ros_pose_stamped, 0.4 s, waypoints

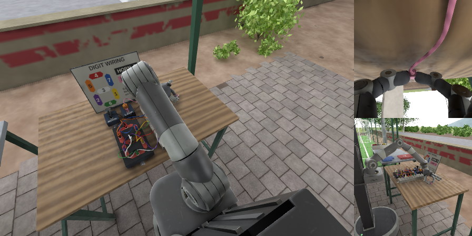R 708 -204 822, 5 -71 -70, 99 -3 11, 7, tips 0 -18 157, 30 125 155, 0 13 159, -30 126 155. Base. Head -26 53. Camera 8 124 1558, 54 -26 -80, -44 -90 0
pose: {position: {x: 0.7078, y: -0.2043, z: 0.8220}, orientation: {x: 0.678, y: 0.627, z: -0.239, w: 0.301}}
gripper: {position: 0.0071}
thumb: {thumb_x: 0.0000, thumb_y: -0.0176, thumb_z: 0.1570}
index: {index_x: 0.0303, index_y: 0.1254, index_z: 0.1553}
middle: {middle_x: 0.0000, middle_y: 0.0128, middle_z: 0.1594}
ring: {ring_x: -0.0303, ring_y: 0.1259, ring_z: 0.1554}
base: {forward: 0.0000, left: 0.0000, turn_left: 0.000}
head: {pan: -0.450, tilt: 0.921}

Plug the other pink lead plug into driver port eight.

pose: {position: {x: 0.6932, y: -0.1820, z: 0.8933}, orientation: {x: 0.760, y: 0.612, z: -0.154, w: 0.157}}
gripper: {position: 0.0000}
thumb: {thumb_x: 0.0000, thumb_y: 0.0041, thumb_z: 0.1419}
index: {index_x: 0.0303, index_y: 0.1258, index_z: 0.1549}
middle: {middle_x: 0.0000, middle_y: -0.0215, middle_z: 0.1322}
ring: {ring_x: -0.0303, ring_y: 0.1260, ring_z: 0.1553}
base: {forward: -0.0001, left: 0.0000, turn_left: 0.000}
